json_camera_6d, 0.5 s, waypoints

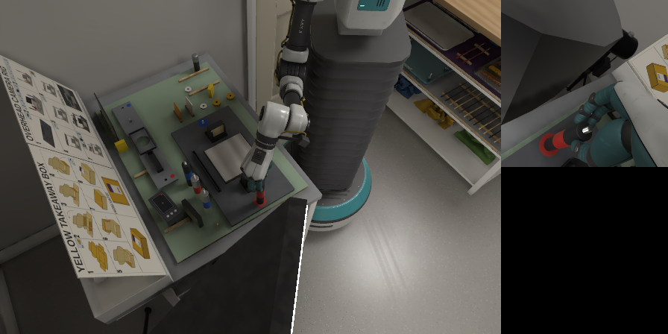R 31 49 1147, 2 53 85, -48 75 -45, 18, tips 14 30 124, 24 63 125, 6 63 124, -10 41 57, -21 40 52. Base. Camera 1948, -1 -53 -85
{"arm": {"position": [0.031, 0.049, 1.147], "rotation": [0.879, 0.394, -0.267, -0.476, 0.753, -0.455], "gripper": 0.018, "thumb": [0.014, 0.030, 0.124], "index": [0.024, 0.063, 0.125], "middle": [0.006, 0.063, 0.124], "ring": [-0.010, 0.041, 0.057], "little": [-0.021, 0.040, 0.052]}, "base": [0.000, 0.000, 0.000]}

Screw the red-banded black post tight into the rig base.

{"arm": {"position": [0.031, 0.050, 1.145], "rotation": [0.726, 0.581, -0.368, -0.687, 0.621, -0.377], "gripper": 0.003, "thumb": [0.018, 0.043, 0.121], "index": [0.023, 0.057, 0.124], "middle": [0.006, 0.058, 0.123], "ring": [-0.010, 0.043, 0.056], "little": [-0.021, 0.041, 0.051]}, "base": [0.000, 0.000, 0.000]}
